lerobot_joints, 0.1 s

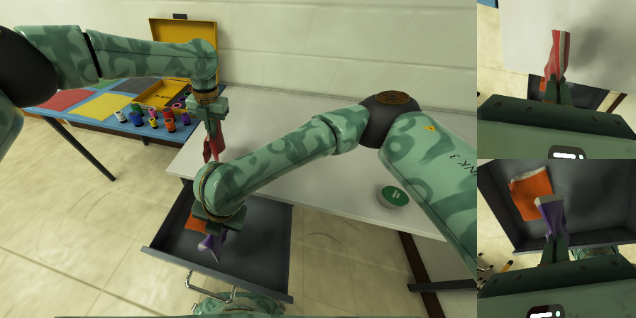R joints 101 5 -105 118 103 -85 155, 321 53 865, 4 13 -99, -26 -96 -13, 4. L joints 118 13 -116 71 141 -91 62, 586 87 962, 0 0 -100, -26 -97 0, 4. Torso joints 268. Base. Head 0 49. Camera 174 0 1300, 66 0 -75, 0 -100 0
{"right_j1.pos": 100.7, "right_j2.pos": 5.0, "right_j3.pos": -104.6, "right_j4.pos": 118.0, "right_j5.pos": 102.5, "right_j6.pos": -84.6, "right_j7.pos": 155.0, "right_grip.pos": 4, "left_j1.pos": 118.3, "left_j2.pos": 13.4, "left_j3.pos": -116.1, "left_j4.pos": 70.8, "left_j5.pos": 140.9, "left_j6.pos": -90.7, "left_j7.pos": 62.3, "left_grip.pos": 3, "t1.pos": 267.5, "forward.pos": 0.0, "left.pos": 0.0, "turn_left.pos": 0.0, "pan.pos": 0.0, "tilt.pos": 48.7}

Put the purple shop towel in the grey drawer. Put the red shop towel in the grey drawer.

{"right_j1.pos": 95.5, "right_j2.pos": 5.0, "right_j3.pos": -107.2, "right_j4.pos": 116.3, "right_j5.pos": 94.4, "right_j6.pos": -82.0, "right_j7.pos": 154.4, "right_grip.pos": 5, "left_j1.pos": 118.3, "left_j2.pos": 13.4, "left_j3.pos": -116.1, "left_j4.pos": 70.8, "left_j5.pos": 141.0, "left_j6.pos": -90.7, "left_j7.pos": 62.3, "left_grip.pos": 2, "t1.pos": 267.7, "forward.pos": 0.1, "left.pos": -0.1, "turn_left.pos": 0.0, "pan.pos": -0.1, "tilt.pos": 48.6}
